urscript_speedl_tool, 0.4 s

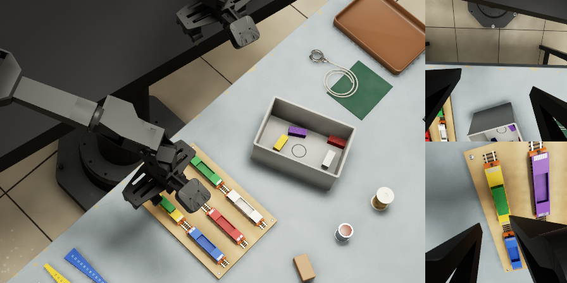R -8 1276 481, 10 99 -10, 69 0 72, 27. L 77 1171 784, 0 100 0, 84 0 54, 66. Camera 1366, 6 90 42, 100 -7 0

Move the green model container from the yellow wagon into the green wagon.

speedl(in_tool([-0.007, 0.007, 0.072, -0.01, -0.03, -0.03]), a=5) # right
rq_move(151) # right
speedl(in_tool([0.000, 0.000, 0.000, 0.00, 0.00, 0.00]), a=5) # left
rq_move(0) # left
